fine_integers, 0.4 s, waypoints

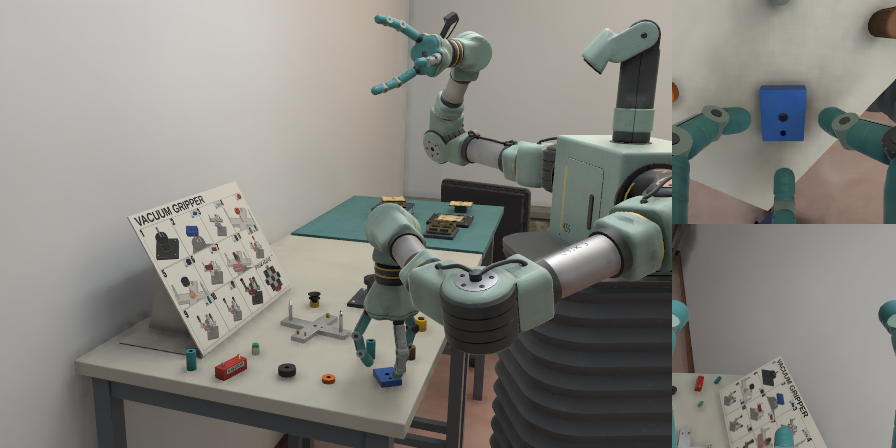R 424 -219 561, 82 57 -7, 58 -81 12, 142, tips 0 -82 147, 71 41 147, -71 41 147. L 451 78 41, 0 0 -100, -74 -67 0, 57, tips 0 37 147, 31 -18 147, -32 -18 147. Base. Camera 589 1095 538, -4 -97 -24, -100 4 1
42354,-21875,56094,-19449,-7486,-18840,14210,0,-8181,14669,7069,4080,14674,-7069,4080,14675,45065,7849,4104,28694,-12726,-67,5748,0,3709,14659,3141,-1819,14692,-3206,-1816,14693,0,0,0

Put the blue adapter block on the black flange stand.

42371,-21858,56085,-19445,-7495,-18851,14210,0,-8180,14669,7068,4079,14675,-7068,4079,14675,45084,7935,1224,28801,-12774,-39,5809,0,3695,14659,3177,-1830,14699,-3243,-1825,14700,0,0,0
